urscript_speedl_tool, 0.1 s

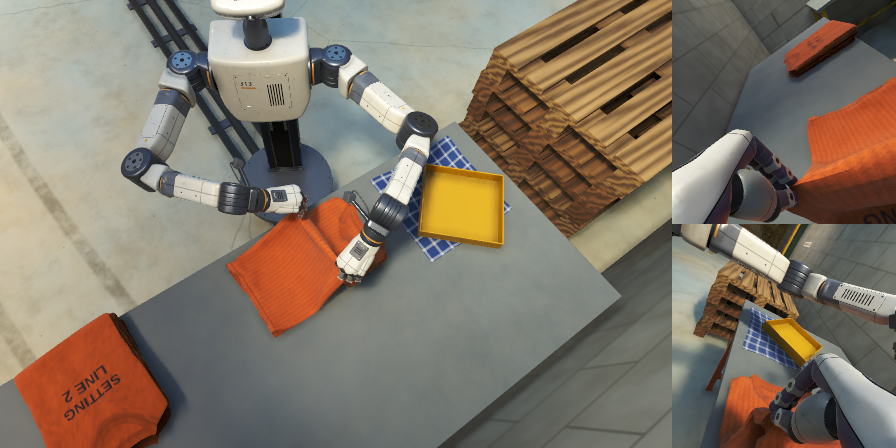R -95 1037 519, 20 97 15, 94 -24 24, 0, tips 15 42 124, 23 50 126, 8 52 127, -13 47 122, -27 49 109. L 42 1038 328, -9 99 -6, 64 10 76, 1, tips 15 -36 126, 22 -52 126, 4 -52 126, -13 -47 121, -27 -49 109. Base. Camera 2006, 2 91 40, 100 -2 0

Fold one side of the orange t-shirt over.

speedl(in_tool([0.038, 0.094, -0.056, -0.15, 0.06, 0.00]), a=5) # right
rq_move(255) # right
set_thumb([0.000, 0.000, 0.000]) # right
set_index([0.000, 0.000, 0.000]) # right
set_middle([0.000, 0.000, 0.000]) # right
set_ring([0.000, 0.000, 0.000]) # right
set_little([0.000, 0.000, 0.000]) # right
speedl(in_tool([-0.016, 0.068, -0.093, 0.06, 0.03, 0.04]), a=5) # left
rq_move(255) # left
set_thumb([0.000, 0.000, 0.000]) # left
set_index([0.000, 0.000, 0.000]) # left
set_middle([0.000, 0.000, 0.000]) # left
set_ring([0.000, 0.000, 0.000]) # left
set_little([0.000, 0.000, 0.000]) # left
set_base([0.000, 0.000, 0.00])
